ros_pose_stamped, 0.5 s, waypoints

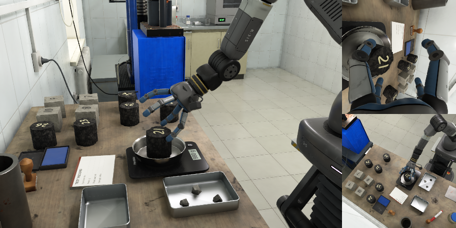R 475 -193 144, 80 -2 -60, 42 -71 57, 120, tips 0 -67 123, 66 0 123, 0 67 123, -66 0 123. Camera 585 565 475, -18 -91 -38, -98 19 0
pose: {position: {x: 0.4751, y: -0.1933, z: 0.1437}, orientation: {x: 0.829, y: 0.339, z: 0.408, w: 0.178}}
gripper: {position: 0.1201}
thumb: {thumb_x: 0.0000, thumb_y: -0.0668, thumb_z: 0.1230}
index: {index_x: 0.0661, index_y: 0.0000, index_z: 0.1232}
middle: {middle_x: 0.0000, middle_y: 0.0666, middle_z: 0.1232}
ring: {ring_x: -0.0664, ring_y: 0.0000, ring_z: 0.1233}

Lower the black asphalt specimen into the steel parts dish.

pose: {position: {x: 0.4082, y: -0.1926, z: 0.2134}, orientation: {x: 0.829, y: 0.339, z: 0.408, w: 0.177}}
gripper: {position: 0.1261}
thumb: {thumb_x: 0.0000, thumb_y: -0.0728, thumb_z: 0.1230}
index: {index_x: 0.0732, index_y: 0.0000, index_z: 0.1232}
middle: {middle_x: 0.0000, middle_y: 0.0726, middle_z: 0.1232}
ring: {ring_x: -0.0724, ring_y: 0.0000, ring_z: 0.1233}
